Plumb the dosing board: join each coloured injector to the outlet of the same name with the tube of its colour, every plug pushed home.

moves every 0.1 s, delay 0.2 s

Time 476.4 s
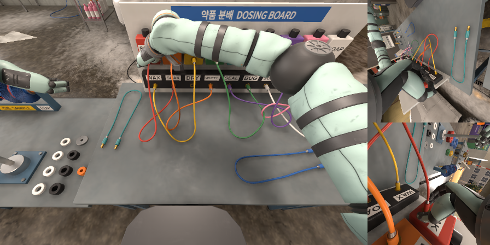C554 R473574368503560580405526483030t514514604i515557593m503557608e557540303 L416566327499559581406473519000t515469591i515453592m505463563e369563238 E500545

R504473457t500498494
R517481456t500503493
R532489462500499500500t500505493
R545495474t500505495
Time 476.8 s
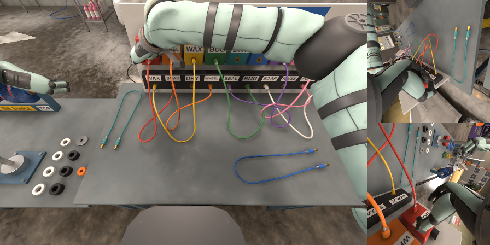C554 R473564356503560580405526484029t513504598i515554592m506537564e562530301 L416566327499559581406473519000t515469591i515453592m505463563e369563238 E500545

R553499485t500504497
R556502489t500505499
R556502491
R556501491t501505500
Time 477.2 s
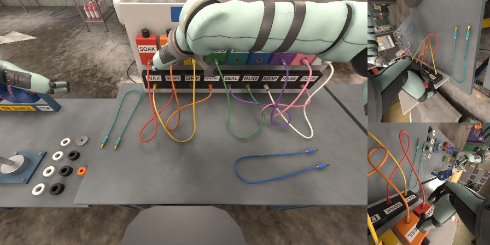C554 R494562344502560580405526483023t513510591i515554592m506537563e582527297 L416566327499559581406473519000t515469591i515453592m505463563e369563238 E500545

R556501491t501505500
R556502492t501505500
R556502492t500505500
R556502492500499499500t500505500
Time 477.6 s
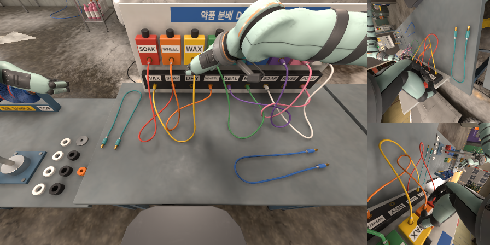C554 R515563341502560580405526483017t514516591i515554592m506537563e604529287 L416566327500559581406473519000t515469591i515453592m505463563e369563238 E500545

R556502492t500505500
R556502492t501505500
R556502492t501504499
R556501492t500504499
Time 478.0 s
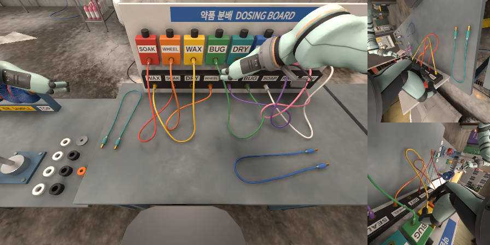C554 R541564337501559580405527482011t514522591i515554592m506537563e621530270 L416566327499559581406473519000t515469591i515453592m505463563e369563238 E500545

R555502492
R551501492t500503500
R546501493
R537501495
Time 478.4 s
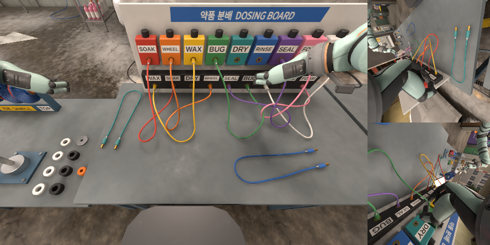C554 R562565334501560580405527482007t515526590i515554592m506537563e631530250 L416566327499559581406473519000t515469591i515453592m505463563e369563239 E500545

R527500496t500502500
R514499497
Rt500502500
R500499499t500498500i500499500
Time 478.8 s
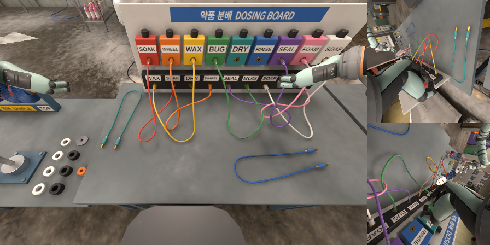C554 R579566332501560580405527482004t515529590i515554592m506537563e632528238 L416566327499559581406473519000t515469591i515453592m505463563e369563239 E500545

R500499499t500504497i501493497m500500498
Rt500501500i500497500m500500499
Rt500502501i500496501 B500499500
Rt501504498i501495498 B498493500
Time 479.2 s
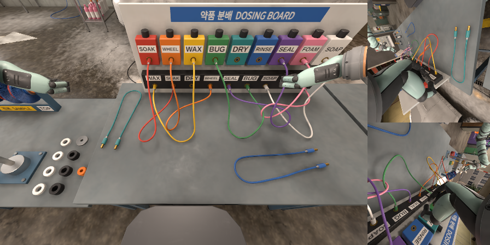C554 R580566332502560580405527482000t515531589i515550590m506537562e633527237 L416566327499559581406473519000t515469591i515453592m505463563e369563239 E500545

Rt502515491i503486491m500500497 B495481500
Rt500502499i500497499m500499500 B492468500
Rt501507497i501493498m500500499 B490457500
Rt499496502i499503503m500500502 B488449500
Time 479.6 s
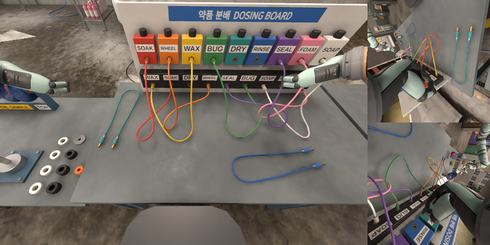C554 R581566331502560580406528482000t515536588i516545588m506537560e634527237 L417567327500559580405474519000t515469591i515453592m505463563e370563239 E500545

Rt499496502 B486443500
B486440500
Rt500498501 B486440500
B486444500
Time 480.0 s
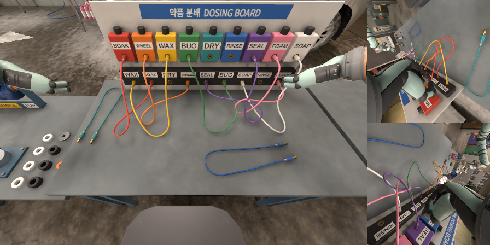C554 R580566331502560580405527482000t515532590i516547591m506537562e629527238 L416566327499559581406473519000t515469591i515453592m505463563e365563240 E500545

B488450500
B490457500
B492468500
B495481500
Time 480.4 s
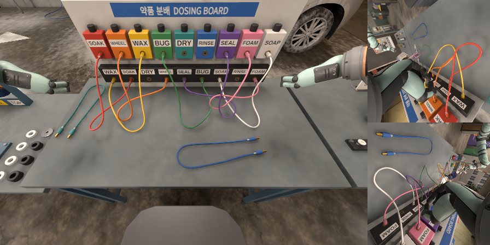C554 R580566332501560580405527482000t515531590i515547591m506537562e631527238 L416566327499559581406473519000t515469591i515453592m505463563e367563239 E500545

B498492500
hold
hold
hold
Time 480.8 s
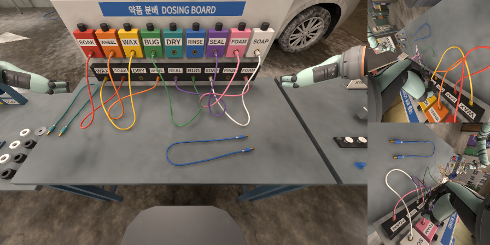C554 R579566332501560580405527482000t515531590i515547591m506537562e631528238 L415566327499559581406473519000t515469591i515453592m505463563e367563239 E500545

hold
hold
hold
hold
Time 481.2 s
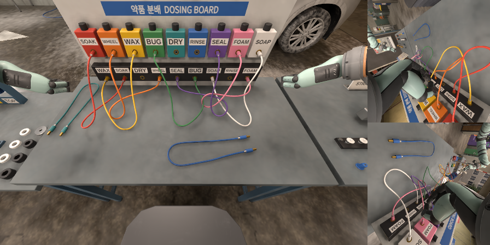C554 R580566331502560580405527482000t515531590i515547591m506537562e633527237 L416566327499559581406473519000t515469591i515453592m505463563e369563239 E500545

hold
hold
Lt499512510m500505503
Lt499514511m500501507
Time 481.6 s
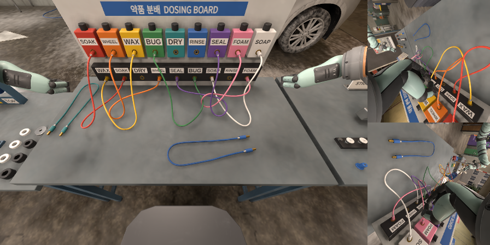C554 R580566332502560580405527482000t515531590i515547591m506537562e633527237 L416566327499559581406473519000t515469591i515453592m505463563e369563239 E500545

Lt499513509m499497511
Lt499509505m499495512
Lt499506503m499497510
Lt499505502m500499508
